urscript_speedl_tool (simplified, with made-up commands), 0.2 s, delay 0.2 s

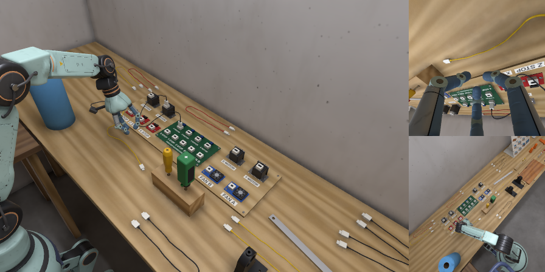R -263 719 795, 28 95 -16, 26 8 96, 27, tips 0 -21 147, 18 11 146, -19 11 147. Base. Camera 1679, 3 69 73, 100 -4 0

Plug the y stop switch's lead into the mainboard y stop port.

speedl(in_tool([-0.032, -0.056, 0.045, 0.41, -0.13, -0.50]), a=5)
rq_move(207)
set_thumb([0.000, 0.000, 0.000])
set_index([0.000, 0.000, 0.000])
set_middle([0.000, 0.000, 0.000])
set_base([0.000, 0.000, 0.00])
